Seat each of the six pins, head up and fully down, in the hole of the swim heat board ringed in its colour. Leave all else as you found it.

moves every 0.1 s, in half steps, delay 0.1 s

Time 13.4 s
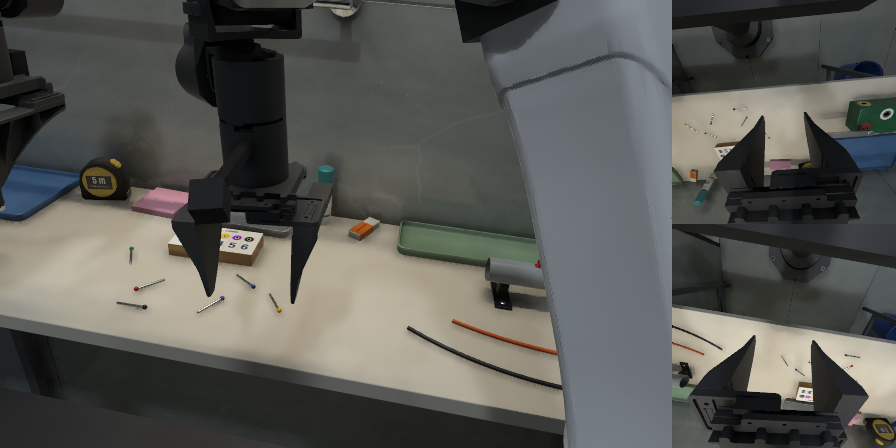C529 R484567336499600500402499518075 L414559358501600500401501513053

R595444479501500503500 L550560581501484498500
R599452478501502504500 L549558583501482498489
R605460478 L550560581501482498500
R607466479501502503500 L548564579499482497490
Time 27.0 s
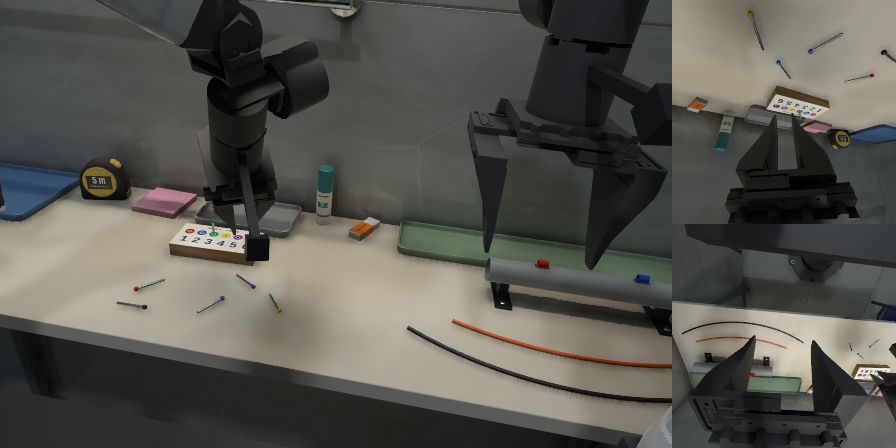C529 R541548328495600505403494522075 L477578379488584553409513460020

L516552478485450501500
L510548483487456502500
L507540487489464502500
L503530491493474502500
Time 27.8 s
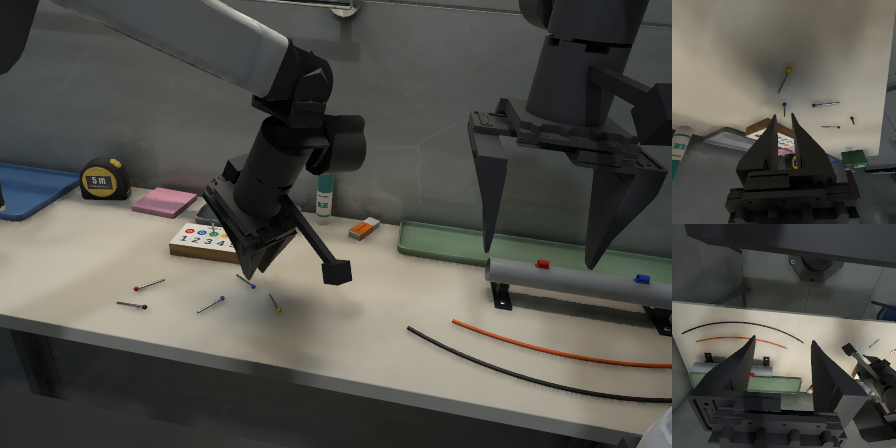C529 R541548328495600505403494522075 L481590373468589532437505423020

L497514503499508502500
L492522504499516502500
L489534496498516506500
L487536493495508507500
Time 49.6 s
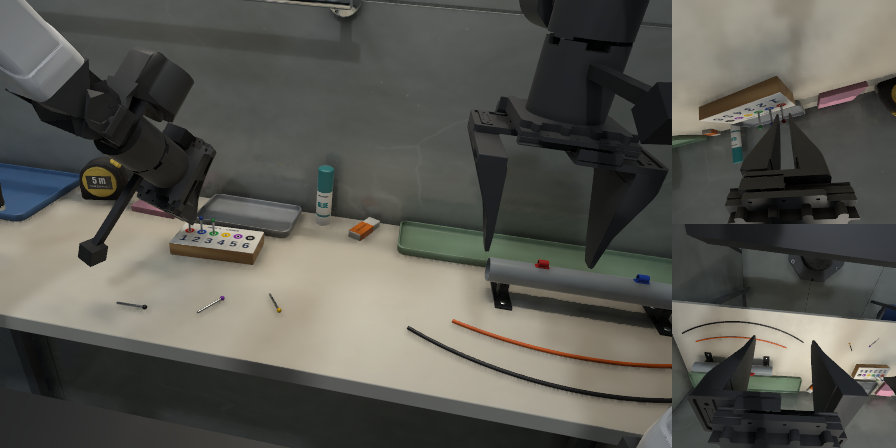C529 R540548328495600505403494522075 L453584401526564572409491541013

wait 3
L506478500497488497500
L517452500494476494503
L525438490490470492500
L537440475490470492500
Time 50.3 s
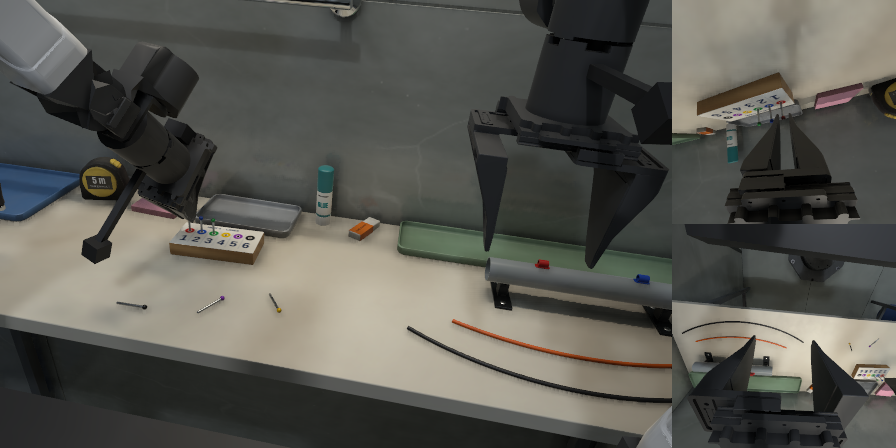C529 R540548328495600505403494522075 L454582400522566572406493534015

L549464458487472493500
L558488444487470495500
L565504436487470495500
L568518433487470495504
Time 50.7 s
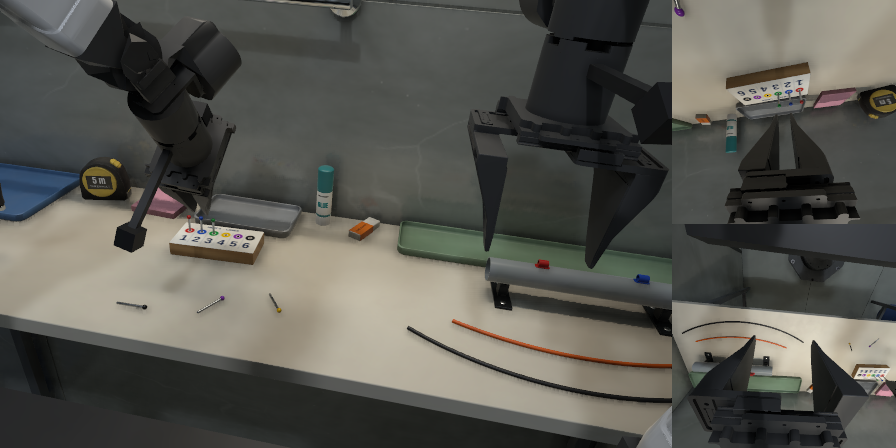C529 R540548328495600505403494522075 L462576392510573568401499515016

L570528427484470497500
L571530421484468498503
L564528427485470499500
L557526435486470497500
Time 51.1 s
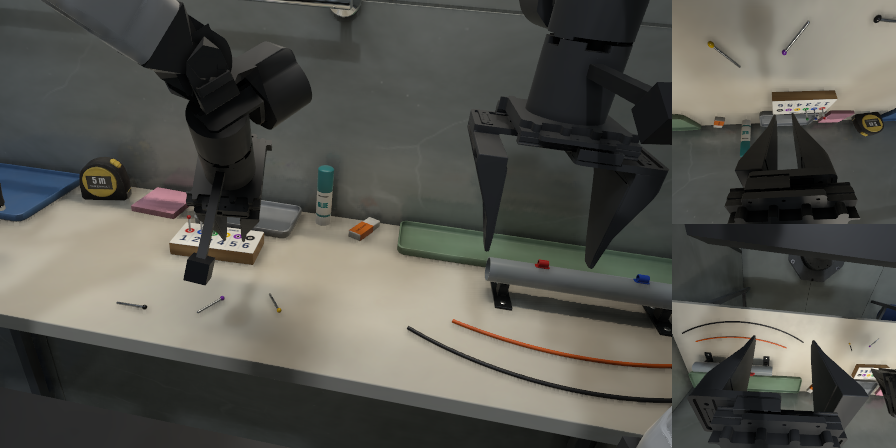C529 R540548328495600505403494522075 L476580377500579561400504494021

L549532447486470497500
L538538458486470497500
L530542464486472497500
L523540470486474497500
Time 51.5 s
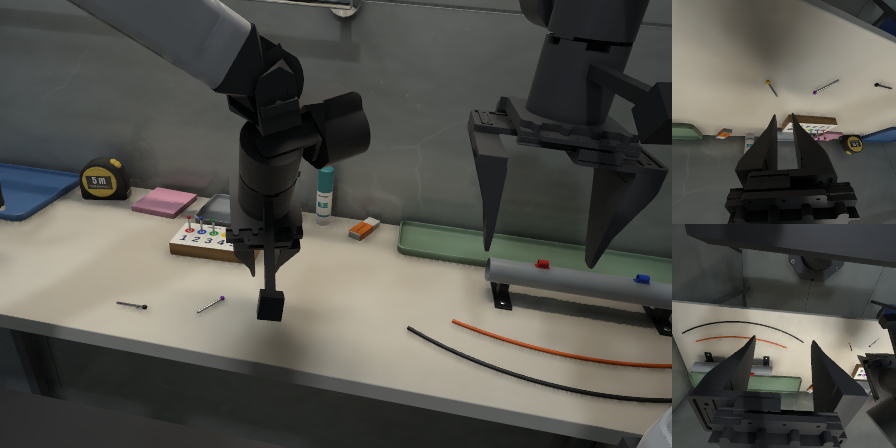C529 R540548328495600505403494522075 L486585367490585552404505473021

L518532479487480500500
L514522486492488499500
L510514491496494501500
hold
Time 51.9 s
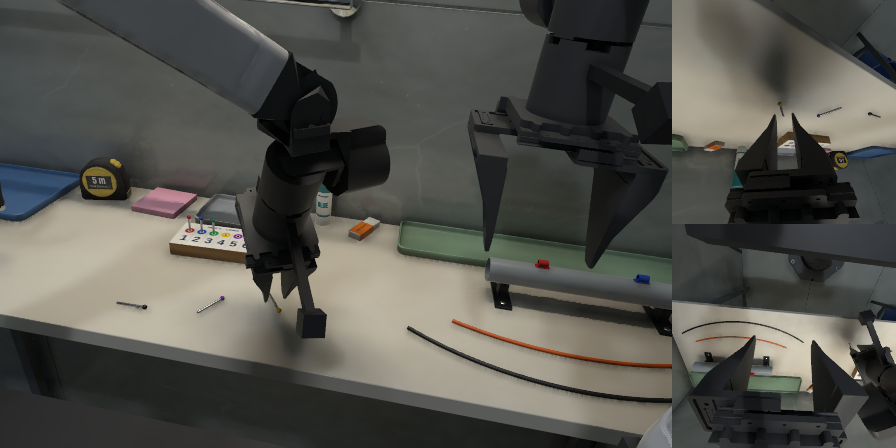C529 R540548328495600505403494522075 L489590363485589544409505460021

L504508495
hold
hold
L504516495498494499500
L506524496500492500500
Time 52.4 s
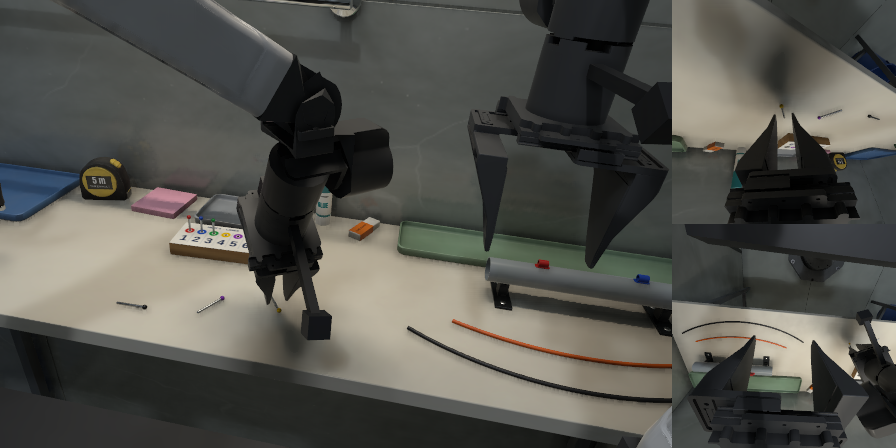C529 R540548328495600505403494522075 L490591363485589543409505459021

L502530494499494502500
L498530495
L497524497
L497522497
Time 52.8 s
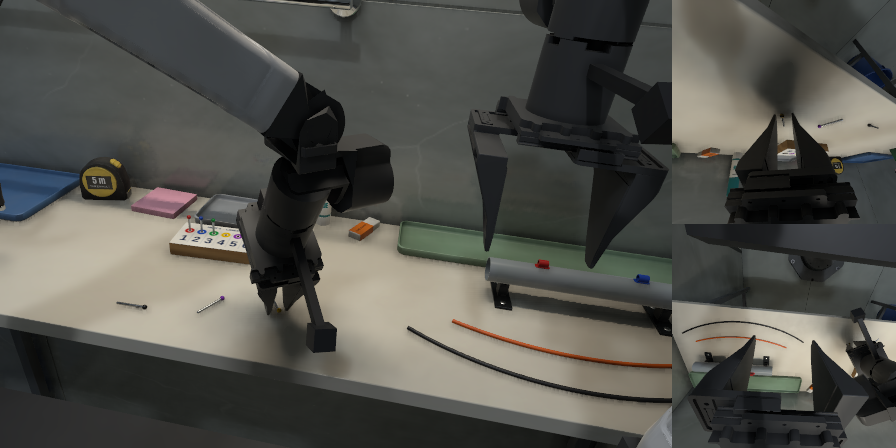C529 R540548328495600505403494522075 L490594362483589543410504456021

L497524497499498502500
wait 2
L497516497499500502479
L498510495
hold
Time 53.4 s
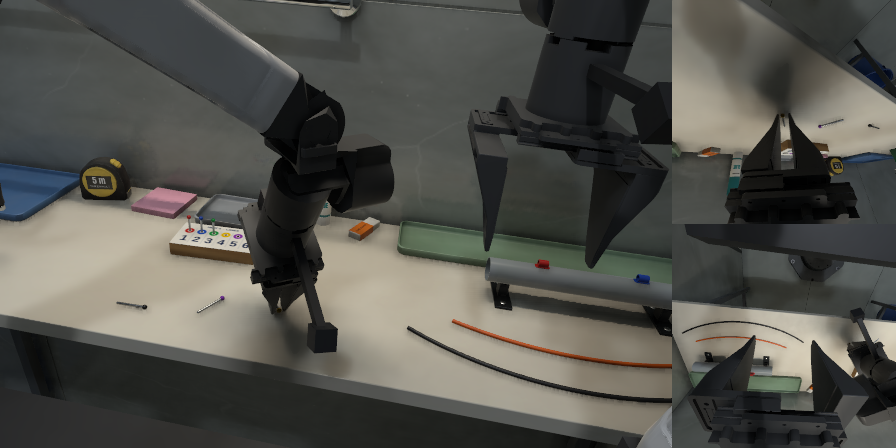C529 R540548328495600505403494522075 L490594362483589543411505456005

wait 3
L479488505500500500500
L464466517498504499500
L448456526484520497500
L441454540469536491500
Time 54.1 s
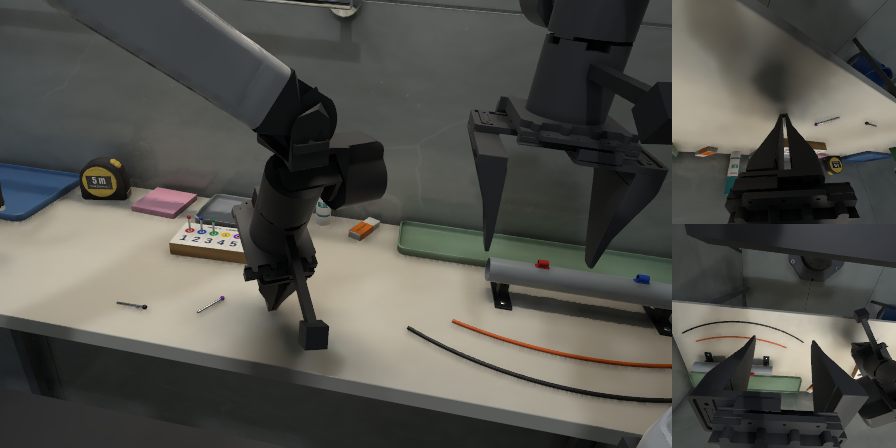C529 R540548328495600505403494522075 L487593363483589543410504456004

L440458549465540490500
L445466546467538490500
L447484536468538495500
L446500534467536497500
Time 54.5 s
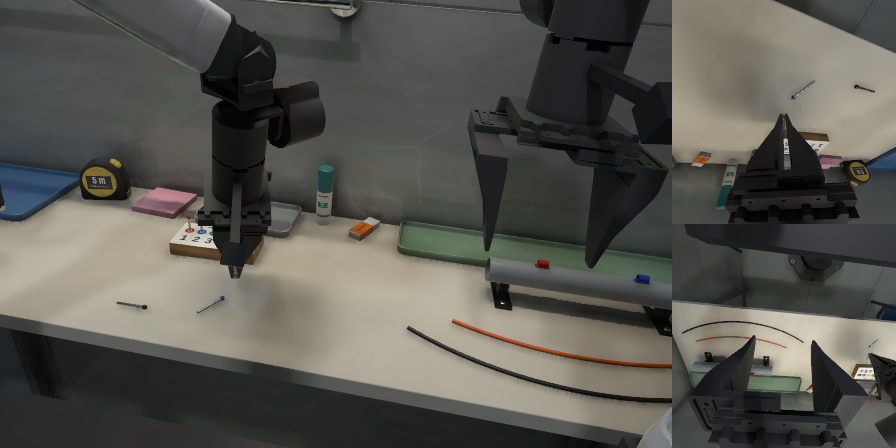C529 R540548328495600505403494522075 L474587371495597524402500480004

L440512532465534498500
L441514528464534500500
L442510526467532499500
L447506524471528498500
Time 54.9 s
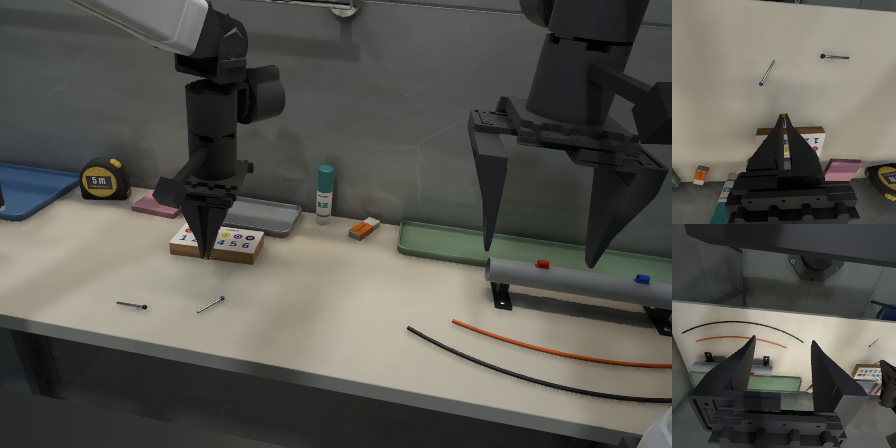C529 R540548328495600505403494522075 L464586378501600503400501504004

L459504515477522498500
L473504511484514498500
L483504507489506500500
hold
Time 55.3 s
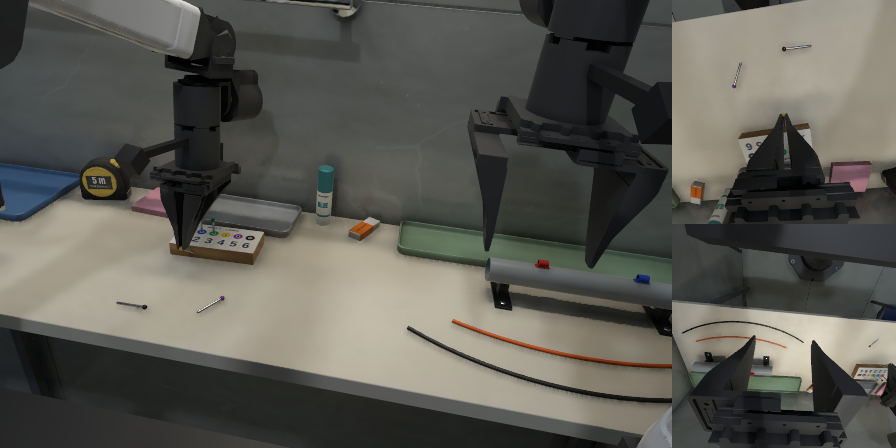C529 R540548328495600505403494522075 L455586381502599488402504519004

hold
hold
L498516493484502503509
L498526489475502506500
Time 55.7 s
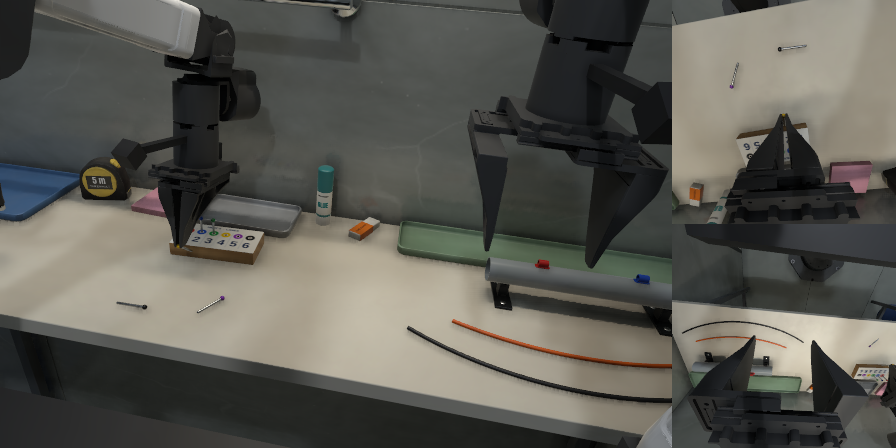C529 R540548328495600505403494522075 L455586382502599486402504520004

L499540496479502505509
L497542503
L495520507495500502509
L495496509501500503500
